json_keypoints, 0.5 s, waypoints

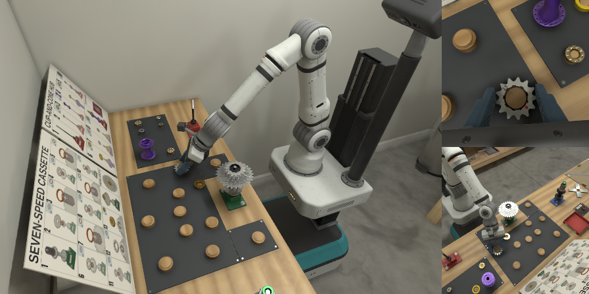R 576 -31 30, 51 -22 -83, -40 -92 0, 53. Camera 721 701 762, -28 -70 -66, -94 35 3
{"arm": {"points": [514.5, -4.7, 129.3, 590.8, 2.4, 30.0, 561.4, -64.8, 29.7]}}

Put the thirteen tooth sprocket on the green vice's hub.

{"arm": {"points": [463.6, 82.2, 237.2, 537.9, 71.6, 138.2, 501.9, 18.1, 137.8]}}
